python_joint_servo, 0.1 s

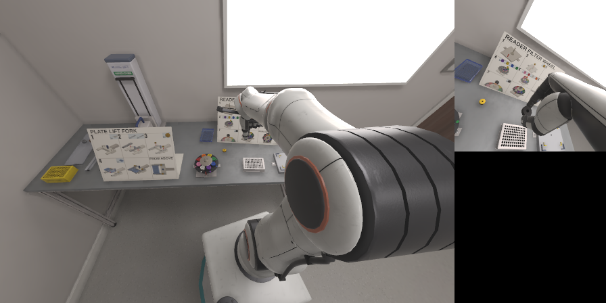R joints 12 -10 127 -40 37 37, 535 -144 237, 0 -2 -100, 80 -60 2, 11, tips 21 44 177, 22 87 178, 10 64 89, -14 60 80, -31 59 72. Torso joints 503. Base. Camera 15 132 767, 62 -20 -76, -31 -95 0
arm.servo_j([0.210, -0.167, 2.211, -0.704, 0.641, 0.645])
arm.gripper.move(0.011)
arm.move_thumb(0.021, 0.044, 0.177)
arm.move_index(0.022, 0.087, 0.178)
arm.move_middle(0.010, 0.064, 0.089)
arm.move_ring(-0.014, 0.060, 0.080)
arm.move_little(-0.031, 0.059, 0.072)
torso.move(0.503)
base.move(0.000, 0.000, 0.000)

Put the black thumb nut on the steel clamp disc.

arm.servo_j([0.081, -0.151, 2.212, -0.794, 0.696, 0.804])
arm.gripper.move(0.000)
arm.move_thumb(0.022, 0.055, 0.174)
arm.move_index(0.023, 0.077, 0.175)
arm.move_ring(-0.015, 0.060, 0.080)
arm.move_little(-0.030, 0.059, 0.073)
